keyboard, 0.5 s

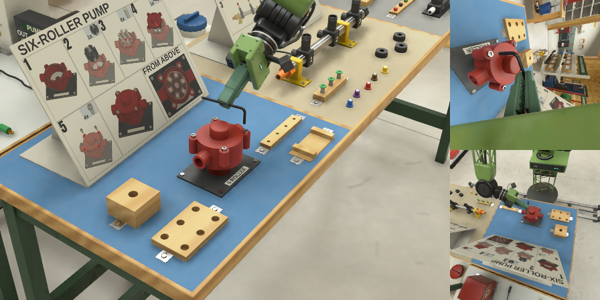R 0 657 1043, -50 48 -72, -20 -88 -44, 4. Camera 795, 1 59 81, 100 -1 0

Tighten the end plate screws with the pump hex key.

> d2 f4 q2 x4
